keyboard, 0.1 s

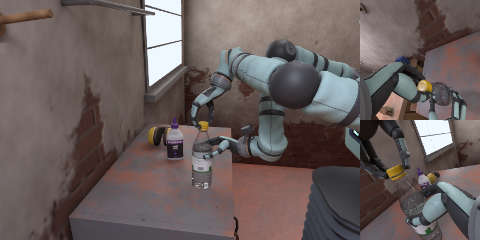R 71 363 722, -92 36 -16, -17 0 98, 50, tips 13 7 105, 18 70 105, 3 70 105. L 66 267 721, 0 100 0, 85 0 53, 26, tips 13 -18 105, 20 -56 106, 6 -57 106. Camera 1383, 0 33 94, 100 1 0

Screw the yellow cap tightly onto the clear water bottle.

R> x15 L> e1 x16 thumb 0 -1 0
